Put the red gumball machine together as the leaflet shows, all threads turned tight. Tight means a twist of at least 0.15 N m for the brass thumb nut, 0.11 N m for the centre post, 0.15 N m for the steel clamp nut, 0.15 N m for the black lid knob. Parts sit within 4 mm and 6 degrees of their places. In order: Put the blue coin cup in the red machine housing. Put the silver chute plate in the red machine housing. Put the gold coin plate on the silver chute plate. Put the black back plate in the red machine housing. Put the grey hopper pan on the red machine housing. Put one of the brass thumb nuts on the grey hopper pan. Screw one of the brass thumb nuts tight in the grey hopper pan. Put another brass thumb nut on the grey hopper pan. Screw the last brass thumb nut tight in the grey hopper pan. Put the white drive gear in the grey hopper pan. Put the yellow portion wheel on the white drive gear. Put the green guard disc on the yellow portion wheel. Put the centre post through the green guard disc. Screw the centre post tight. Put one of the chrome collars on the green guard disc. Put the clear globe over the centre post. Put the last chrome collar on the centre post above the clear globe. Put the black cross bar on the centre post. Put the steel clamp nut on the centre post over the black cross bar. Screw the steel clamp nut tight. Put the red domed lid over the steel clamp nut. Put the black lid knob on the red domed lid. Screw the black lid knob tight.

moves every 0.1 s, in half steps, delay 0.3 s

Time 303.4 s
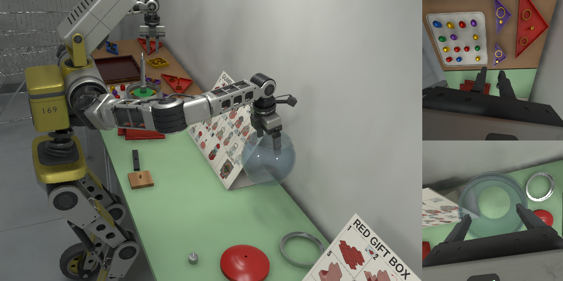C533 R559688549521597509540500408099e485645509 L449698737500600500599500512026e379655723

R448424555498484500500
R436442566498480500500
R429458573498476502500
R425468576498474502500
R424470578500474502500e493474516
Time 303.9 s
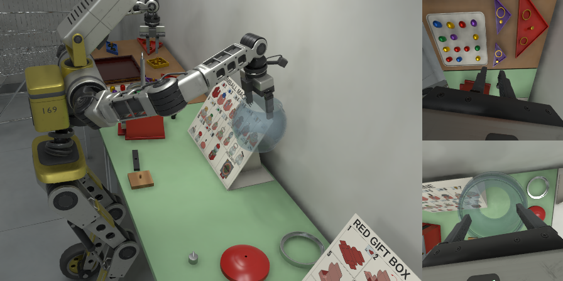C533 R547665561519598510552499415099e483635513 L449698737500600500599500512026e379655723

R424470578500474502500e492472522
R424470578500474502500e495472527 Le498494498
R424472578500474502500
R424472578500474500500
R423470576500474500500
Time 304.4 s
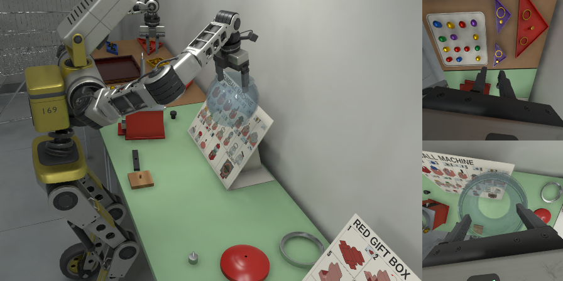C533 R526657583514598514572499430099e481628519 L449698737500600500599500512026e379654723

R423470576500476502500
R426470578500476502500
R426470578500474500500e490470555
R424470578500474500500e485470558
R423470576502474500500e485472560
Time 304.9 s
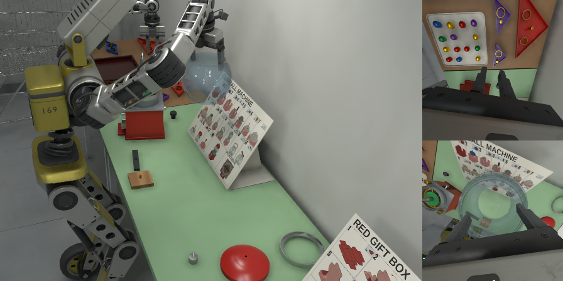C533 R505649604510598516586500449099e481622531 L449698737500600500599500512026e379654723

R425470576502474502500e484476562
R425472576502474502500
R424472578502474500500
R424470578502476500500
R424470578504476499500
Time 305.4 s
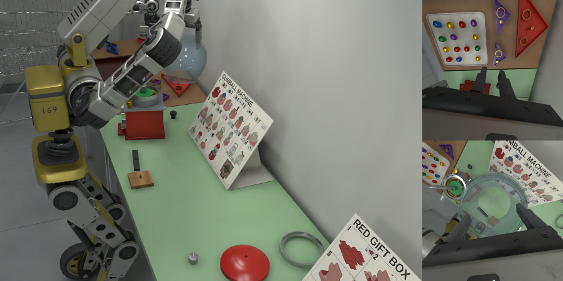C533 R484641625505598519596501473099e476614548 L449698737500600500599500512026e379654723

R425474576504474499500
R423482576504474499500
R425496576504476499500
R439534563504480499500
R454570548502484500500e501512524
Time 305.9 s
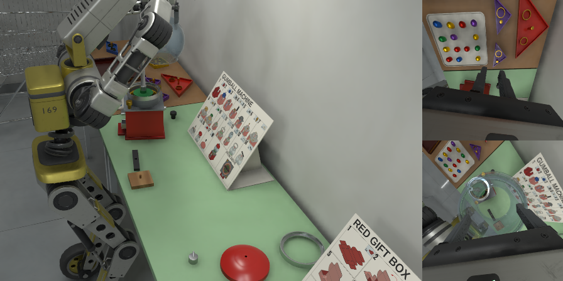C533 R463635647500598522600501497099e467611569 L449698737500600500599500512026e379654723

R471594530502488500500
R478602521502492500500
R483600518500496500500
R485594515500496500500
R486580513500494500500
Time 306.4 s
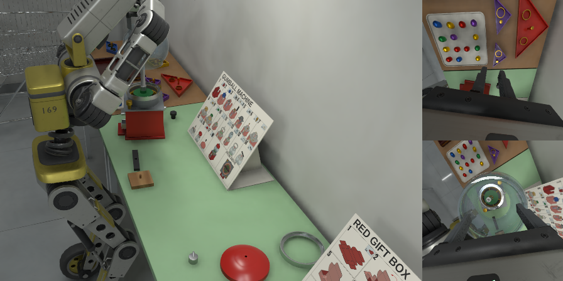C533 R450654659498597524599500511099e468615577 L449698737500600500599500512026e379654723

R490562510
R495542505
R498528500
R500514498
hold
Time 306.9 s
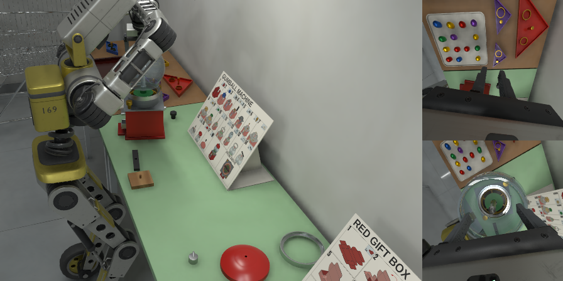C533 R447674663497597523599500514099e472621581 L449698737500600500599500512026e379654723

R500498500
hold
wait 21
R502500500502500500500
R502504498502500502500
R502506498
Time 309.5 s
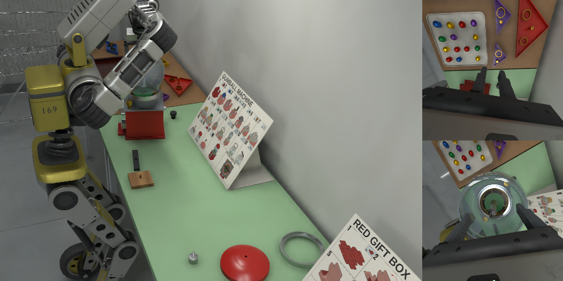C533 R447676662497597523599500514099e472622581 L449698737500600500599500512026e379654723

R500506500
R500506500
R498506500
R500506500
R500508500
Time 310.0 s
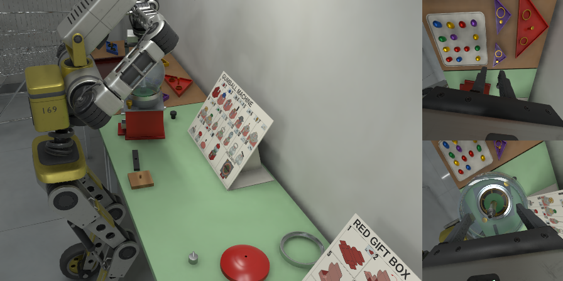C533 R447678662496597524599500514099e473622581 L449698737500600500599500512026e379654723

R500508500
R500506500
R500504500
hold
hold
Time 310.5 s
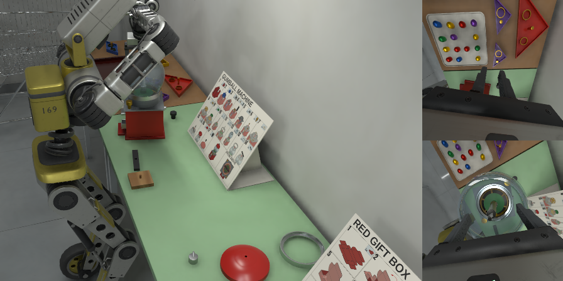C533 R447680662496597524599500514099e474623581 L449698737500600500599500512026e379654723

hold
hold
hold
R500502500500500500490
R500502500500500500490
R500500500500500500497
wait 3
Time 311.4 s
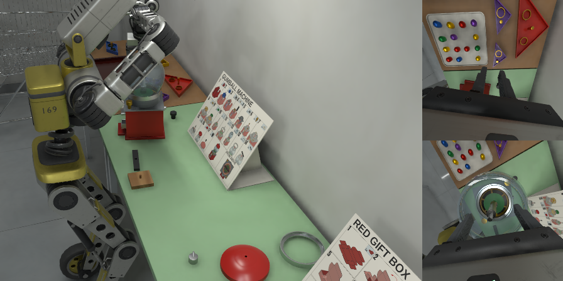C533 R447681662496597524599500514086e474623581 L449698737500600500599500512026e379654723

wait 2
R500480500500500500460
R502456498500500500460
R505432493500500500460e483476487
R513424483500504500479
R536454456500510498500
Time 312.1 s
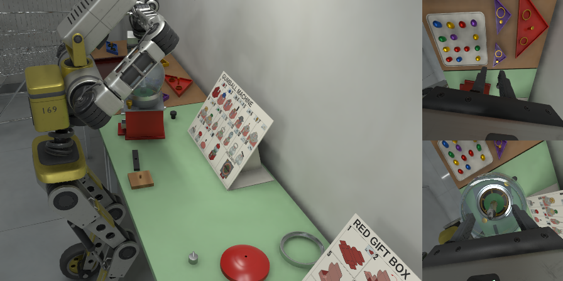C533 R448676662496597524599500514051e473622581 L449698737500600500599500512026e379654723

R558492431498518498500
R570516419498520498500
R569526417500520498500 L500500500
R570532419500520498500
R570532419498522498500
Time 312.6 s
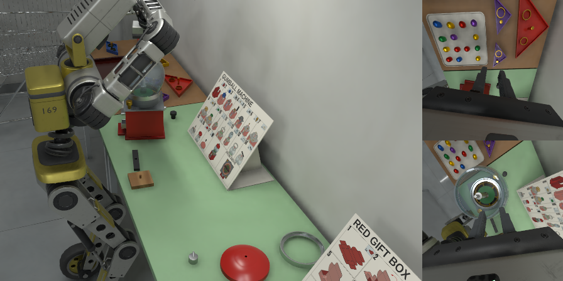C533 R459667649500597524600499503030e477618566 L449698737500600500599500512026e379654723

R568530419498522498500e514510418
R568530419499520496500
R568530419499520496500
R568532419500520498500
R570532419500520498500
